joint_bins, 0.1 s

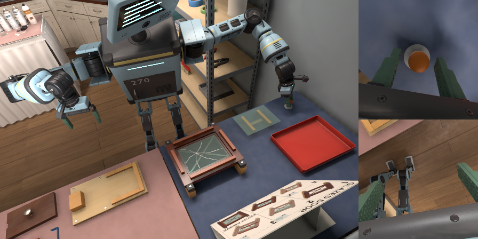R joints 126 68 -79 130 108 -104 64, 358 -297 278, 1 0 -100, 0 -100 0, 110. L joints 90 110 -99 97 78 -42 46, 264 728 37, 21 26 -94, 77 -64 0, 50. Torso joints 432. Base. Camera 1036 61 904, -68 4 -73, 18 98 -11

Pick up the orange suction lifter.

128 128 128 128 128 128 128 255 128 127 127 127 128 129 128 116 128 128 128 128
